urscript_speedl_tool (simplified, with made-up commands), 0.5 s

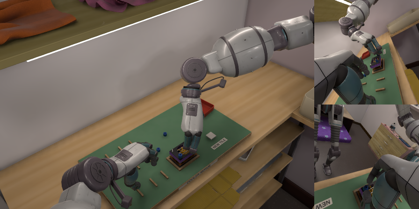R 97 722 668, 0 100 0, -20 0 -98, 11, tips 24 36 133, 26 80 135, 9 54 93. L -65 703 545, 18 94 29, -48 34 -81, 62, tips 21 -17 153, 33 -99 154, 9 -99 154. Base. Camera 799, -2 63 78, 100 3 0

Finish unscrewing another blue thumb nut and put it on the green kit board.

right: speedl(in_tool([0.002, -0.004, -0.004, 0.02, 0.00, 1.21]), a=5)
right: rq_move(233)
right: set_thumb([0.000, 0.000, 0.000])
right: set_index([0.000, 0.000, 0.000])
right: set_middle([0.000, 0.000, 0.000])
left: speedl(in_tool([0.000, 0.000, 0.000, 0.00, 0.00, 0.00]), a=5)
left: rq_move(123)
left: set_thumb([0.000, 0.000, 0.000])
left: set_index([0.000, 0.000, 0.000])
left: set_middle([0.000, 0.000, 0.000])
set_base([0.000, 0.000, 0.000])
